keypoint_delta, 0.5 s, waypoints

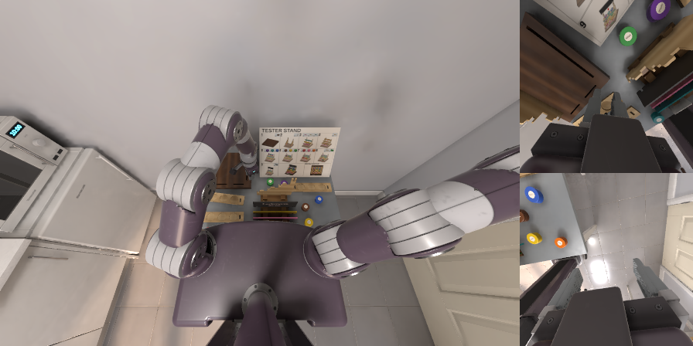R 527 683 164, 0 100 0, 100 0 0, 94. L -51 776 435, -1 100 0, 49 0 -87, 22. Base. Head 0 60. Camera 922, 0 87 50, 100 0 0

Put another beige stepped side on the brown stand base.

R500500500 L605515451482500494523501505 B500500500
